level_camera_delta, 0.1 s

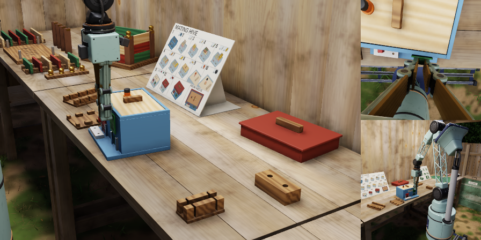R -226 501 1347, 0 100 0, 40 0 -92, 13. Base. Camera 634, 0 37 93, 100 0 0

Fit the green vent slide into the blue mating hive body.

R502503501500501500495 B500500500
